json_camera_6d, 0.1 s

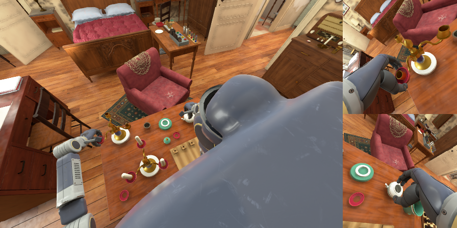R 115 3 792, 0 54 84, -25 -81 52, 38, tips 15 20 124, 24 74 125, 6 73 125, -10 40 66, -21 39 59. L -450 162 712, 0 53 84, 30 81 -51, 49, tips 15 -15 124, 24 -79 125, 6 -78 125, -10 -43 56, -22 -42 51. Base. Head -45 57. Camera 871, 0 -54 -84
{"right": {"position": [0.115, 0.003, 0.792], "rotation": [-0.968, 0.211, -0.136, -0.252, -0.814, 0.523], "gripper": 0.038, "thumb": [0.015, 0.020, 0.124], "index": [0.024, 0.074, 0.125], "middle": [0.006, 0.073, 0.125], "ring": [-0.010, 0.040, 0.066], "little": [-0.021, 0.039, 0.059]}, "left": {"position": [-0.450, 0.162, 0.712], "rotation": [0.955, -0.251, 0.158, 0.296, 0.807, -0.511], "gripper": 0.049, "thumb": [0.015, -0.015, 0.124], "index": [0.024, -0.079, 0.125], "middle": [0.006, -0.078, 0.125], "ring": [-0.010, -0.043, 0.056], "little": [-0.022, -0.042, 0.051]}, "base": [0.000, 0.000, 0.000], "head": [-0.785, 1.001]}

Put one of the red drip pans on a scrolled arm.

{"right": {"position": [0.115, 0.003, 0.792], "rotation": [-0.968, 0.212, -0.136, -0.252, -0.814, 0.524], "gripper": 0.039, "thumb": [0.015, 0.020, 0.124], "index": [0.023, 0.074, 0.125], "middle": [0.006, 0.074, 0.125], "ring": [-0.010, 0.040, 0.066], "little": [-0.021, 0.039, 0.060]}, "left": {"position": [-0.449, 0.162, 0.711], "rotation": [0.955, -0.250, 0.157, 0.296, 0.804, -0.516], "gripper": 0.035, "thumb": [0.015, -0.017, 0.124], "index": [0.024, -0.078, 0.125], "middle": [0.006, -0.078, 0.125], "ring": [-0.011, -0.043, 0.056], "little": [-0.021, -0.041, 0.052]}, "base": [0.000, 0.000, 0.000], "head": [-0.784, 1.001]}
